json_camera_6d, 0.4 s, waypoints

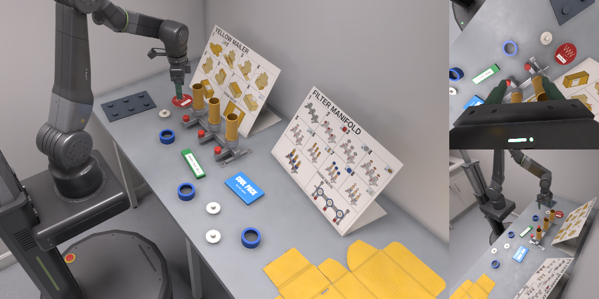R -163 -223 1454, 0 70 71, -1 -71 70, 75. Base. Camera 1087, 0 -70 -71
{"arm": {"position": [-0.163, -0.223, 1.454], "rotation": [-1.000, 0.010, -0.008, -0.013, -0.713, 0.701], "gripper": 0.075}, "base": [0.000, 0.000, 0.000]}

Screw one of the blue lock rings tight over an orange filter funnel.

{"arm": {"position": [-0.213, -0.148, 1.472], "rotation": [-0.974, 0.156, -0.164, -0.226, -0.690, 0.687], "gripper": 0.075}, "base": [0.000, 0.000, 0.000]}
